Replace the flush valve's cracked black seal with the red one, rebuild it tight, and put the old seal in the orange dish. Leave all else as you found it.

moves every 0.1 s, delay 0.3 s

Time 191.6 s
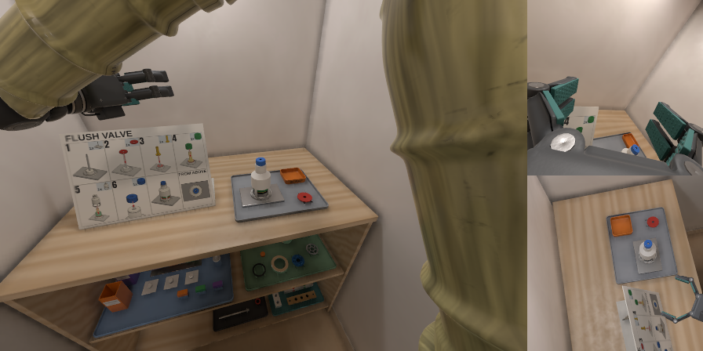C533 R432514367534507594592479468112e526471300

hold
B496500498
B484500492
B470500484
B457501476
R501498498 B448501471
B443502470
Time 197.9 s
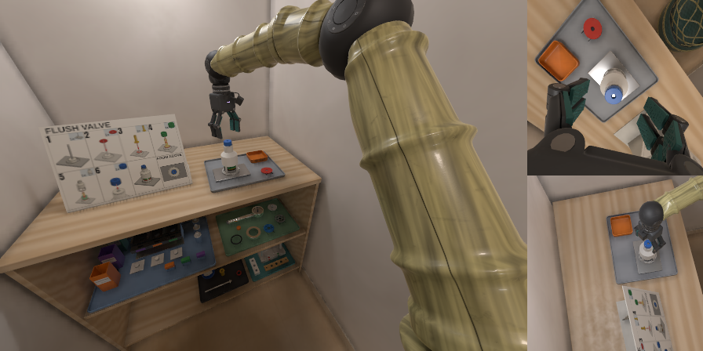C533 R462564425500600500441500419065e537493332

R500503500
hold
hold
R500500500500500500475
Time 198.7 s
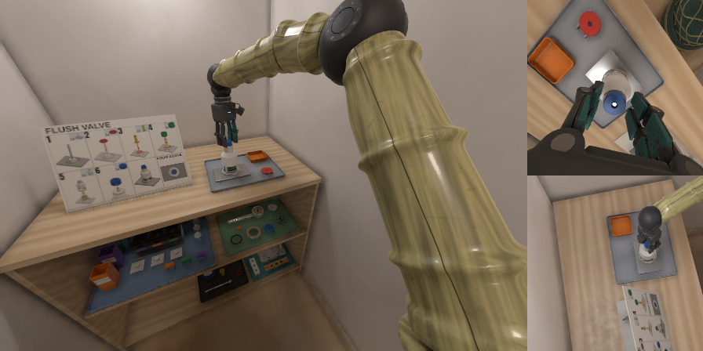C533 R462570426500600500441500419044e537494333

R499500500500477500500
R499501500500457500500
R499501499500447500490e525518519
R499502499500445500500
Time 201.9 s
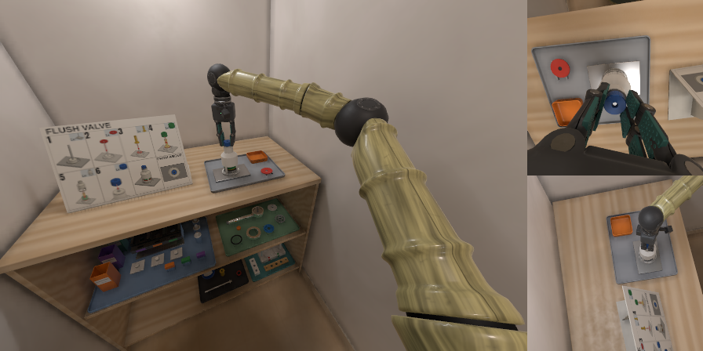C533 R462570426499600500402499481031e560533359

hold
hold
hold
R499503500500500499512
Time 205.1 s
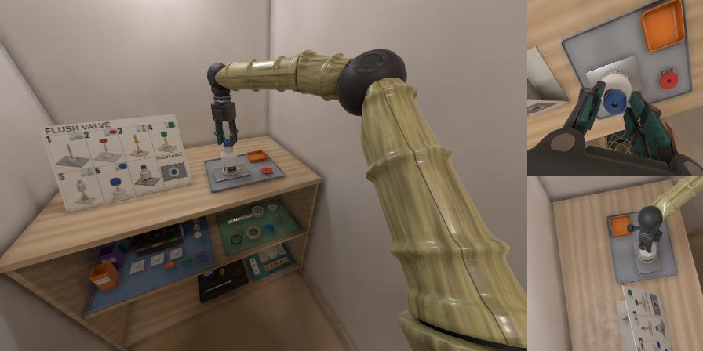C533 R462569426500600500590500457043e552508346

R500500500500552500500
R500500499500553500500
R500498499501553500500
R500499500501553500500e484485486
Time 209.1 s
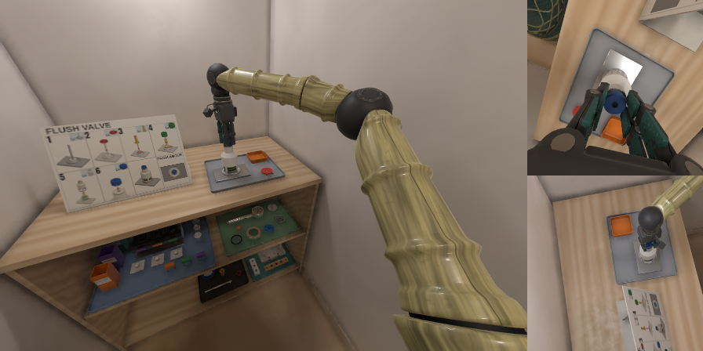C533 R462569426500600500431500572031e559528356

R500502500500446499500
R500502501499446499500
R500502501499447499500
R500502501500451499500
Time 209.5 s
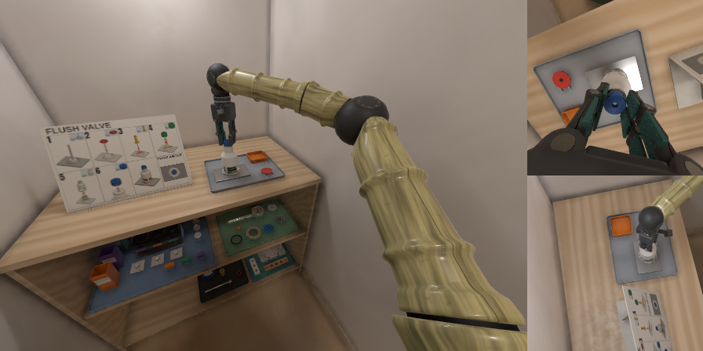C533 R462569426500600500400500502031e560532358

R500503501500469500500
R499503500500488500500
hold
hold
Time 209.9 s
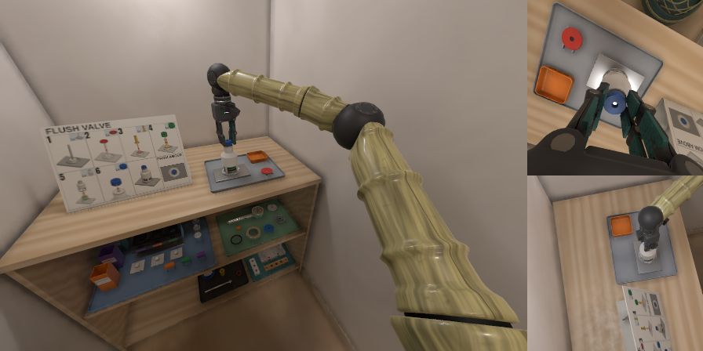C533 R462569426500600500420500441031e560535360

R499502500500501500512
R499501500500502500500
R499501500500504500500
R500499500500509500500
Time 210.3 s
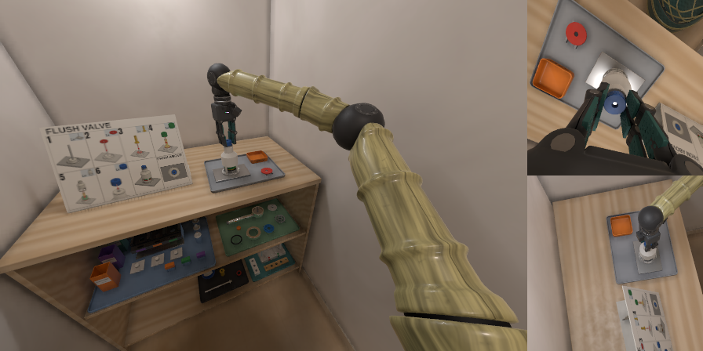C533 R462569426500600500421500439032e560535359

R500498500500525500500
R500498500500542500500
R499499499501550500500
R500500499500552500500
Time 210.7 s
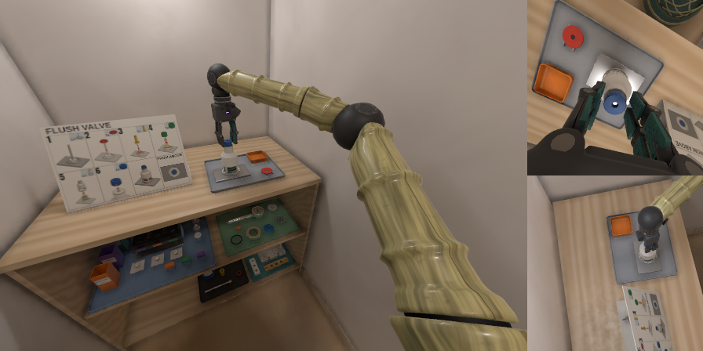C533 R462569426500600500411500455044e559534359

R500500500500552500500
R500500501500552500500
R499499499500552500500
R500500499500552500500
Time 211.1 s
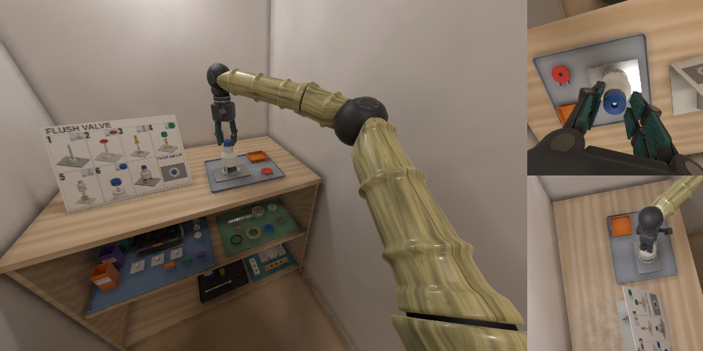C533 R462569426500600500404500529044e559530357

R500500500500552501500
R500499500501552501500
R500499499500552500500
R500499499500552500500e496486493
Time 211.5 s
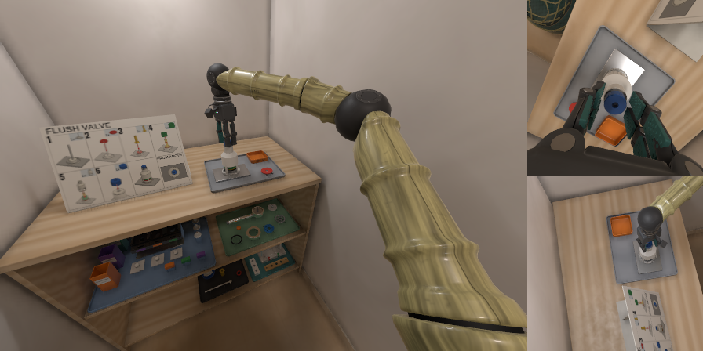C533 R462569426500600500453500588044e559526356

R500500500500552500500
R500500500500552500500
R499499500500552500500
R500500500501552500500
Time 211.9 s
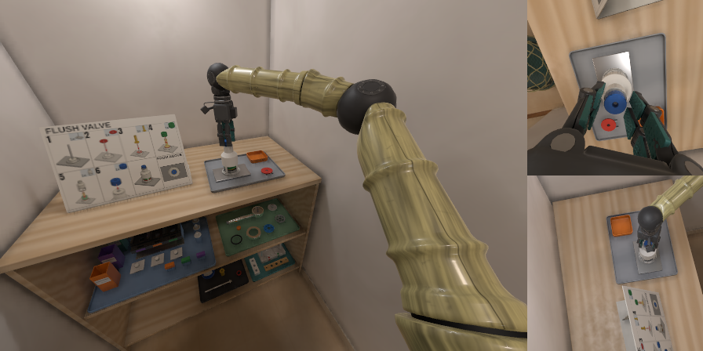C533 R462569426500600500528500596044e557521353

R500499499501552500500
R500499499500552501500
R500499500500552501500
R500500500500552500500
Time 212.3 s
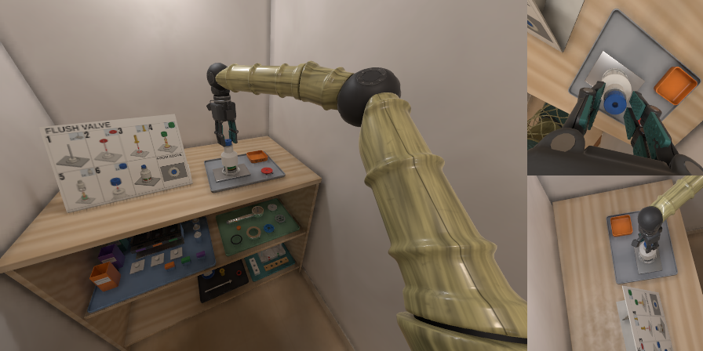C533 R462569426500600500587500548044e555515350

R500500499500552500500e491484490
R500499500500552500500
R500499500500552500500
R500499500501552500500
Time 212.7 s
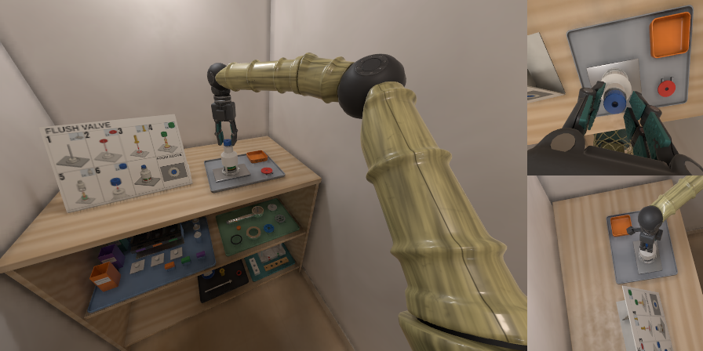C533 R462569426500600500596500473044e553510346

R500500500500552500500
R500499499500552500500
R500500500500552500500
R500499500500552500500
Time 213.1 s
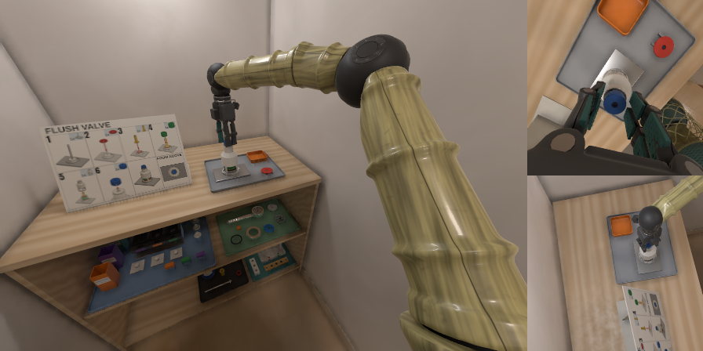C533 R462569426500600500549500413044e549504342

R500499500500552500500
R500499499500548500500e484486487
R500500499501530500500
R499499500501511500500
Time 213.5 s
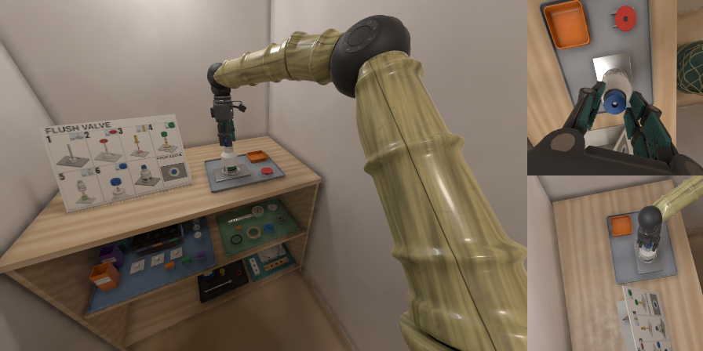C533 R462569426500600500474500403044e543499338

hold
hold
R500500499500499500483
hold
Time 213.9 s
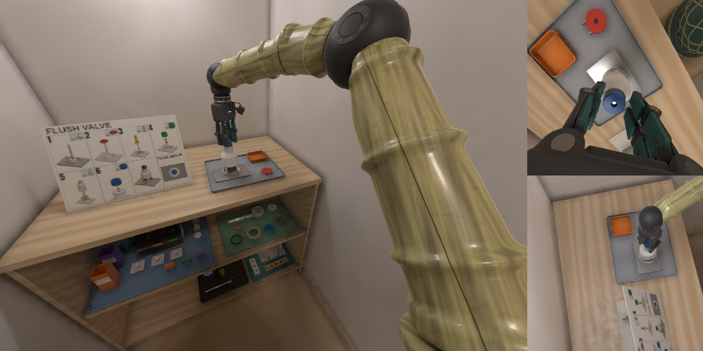C533 R462569426500600500449500414044e540496335

hold
hold
R500500499500496500500
R500501499500478500492
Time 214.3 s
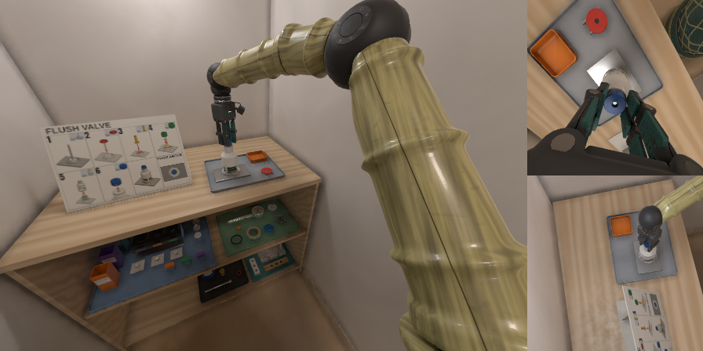C533 R462569426500600500449500414032e540496335

R500501499500459499500
R500501499500449499500
R500502499499447500500
R500502499499446500500
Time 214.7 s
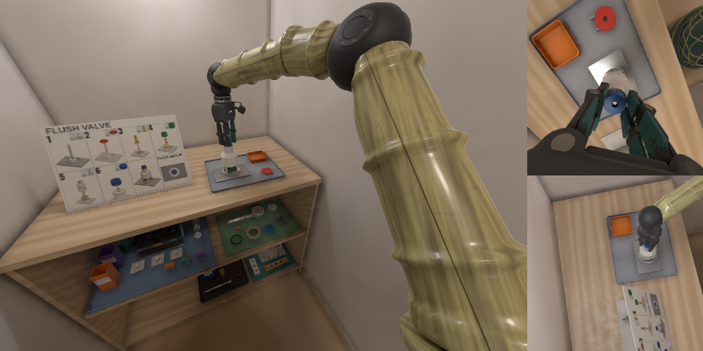C533 R462569426500600501478501402031e543498337

R500502499499446500500
R499502499499446500500
R499502499499447499500
R500502499499447499500
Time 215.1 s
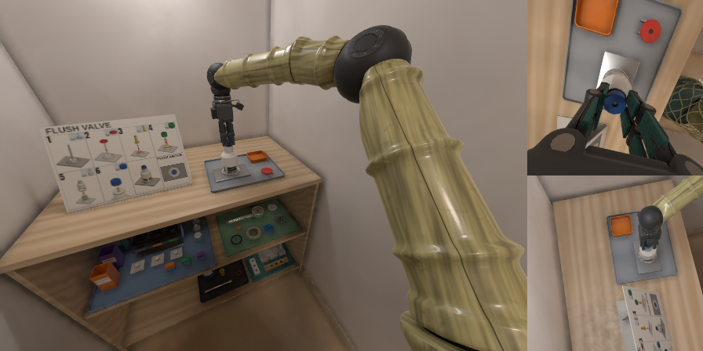C533 R462569426500600501545501411031e548503341

R500502499500447499500
R500502499500447500500
R500502499499446499500
R500502499499446499500
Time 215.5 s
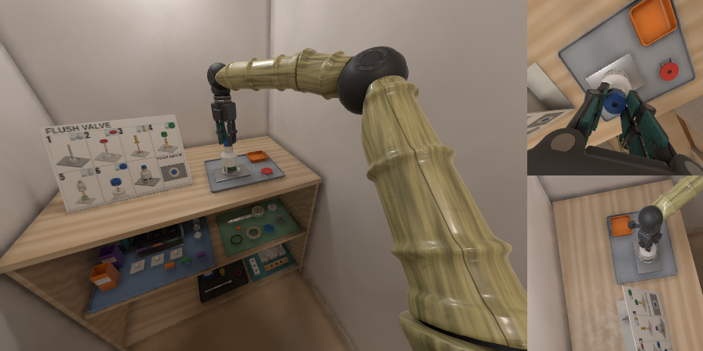C533 R462569426500600501595500468031e553509346

R500502499499446499500
R500502499500447499500e503511506
R500502499500447499500
R500502499500447499500
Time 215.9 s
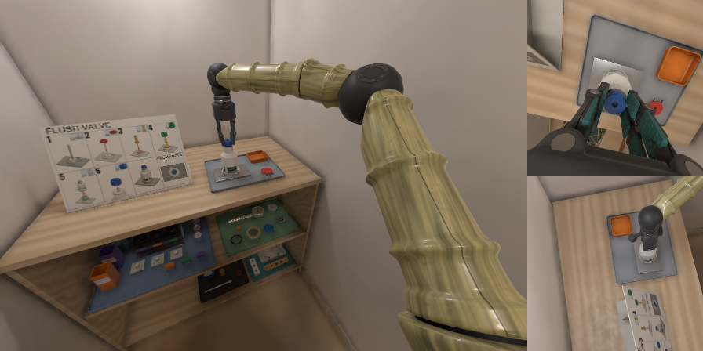C533 R462569426500600500584500554031e556517351

R500502499500447500500
R500502500500447500500
R500502500500446499500
R500502500500446499500
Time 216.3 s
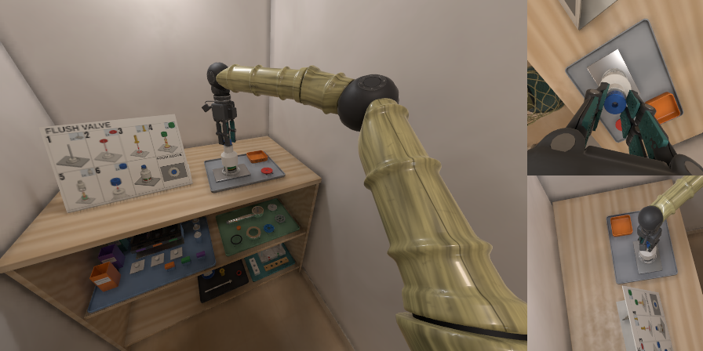C533 R462569426499600500522500597031e558521353

R500502500500446499500
R500502500500447500500
R500502500500447499504
R500502500500446499500
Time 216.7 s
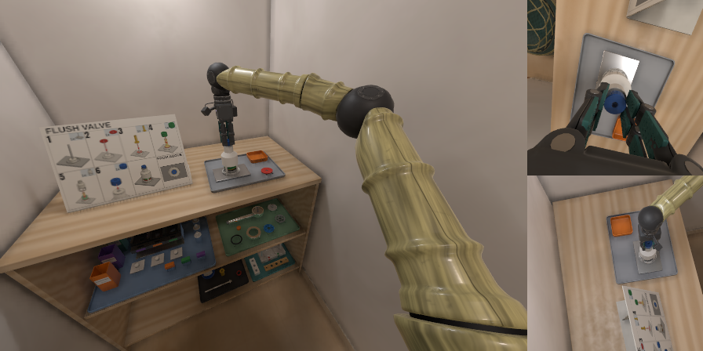C533 R462569426500600500446500584031e559526356

R500502500499447499500
R500502500499447499500
R500502500500446499500
R500502500500446499500
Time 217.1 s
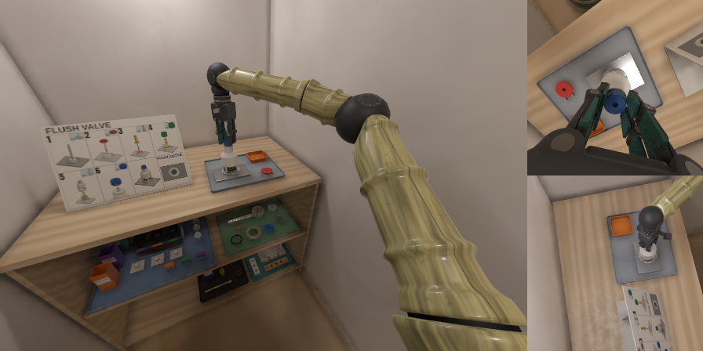C533 R462569426500600500402500522031e559531358

R500502501500450499500
R499502500500469499500
R499502500500489500500
hold
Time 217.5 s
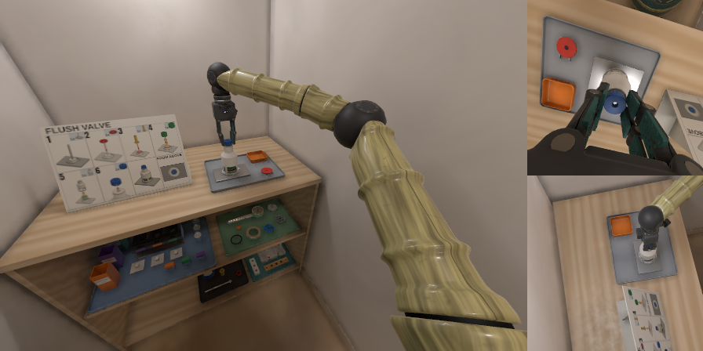C533 R462569426500600500415500447031e560534359

hold
R499501500500500500512
R499501500500501500500
R499500500500503500500
R500499500500509500500
